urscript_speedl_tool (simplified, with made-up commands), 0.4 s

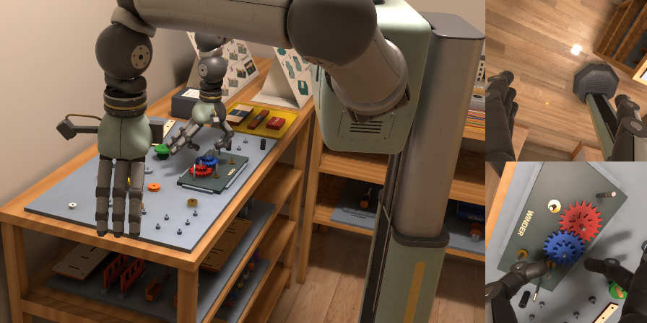R -53 728 1586, -2 100 -1, -95 -2 -30, 42, tips 0 -31 129, 23 101 131, 0 29 131, -23 102 129. L -146 479 841, 0 100 0, 1 0 100, 126, tips 0 76 145, 23 -74 147, 0 -74 147, -23 -74 147. Base. Camera 806, 3 43 90, 100 -6 0

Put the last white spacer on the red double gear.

right: speedl(in_tool([0.050, 0.144, -0.020, 0.00, 0.02, -0.89]), a=5)
right: rq_move(169)
right: set_thumb([0.000, 0.000, 0.000])
right: set_index([0.000, 0.000, 0.000])
right: set_middle([0.000, 0.000, 0.000])
right: set_ring([0.000, 0.000, 0.000])
left: speedl(in_tool([0.000, 0.001, 0.000, 0.00, 0.00, 0.00]), a=5)
left: rq_move(0)
left: set_thumb([0.000, 0.000, 0.000])
left: set_index([0.000, 0.000, 0.000])
left: set_middle([0.000, 0.000, 0.000])
left: set_ring([0.000, 0.000, 0.000])
set_base([0.000, 0.000, 0.000])
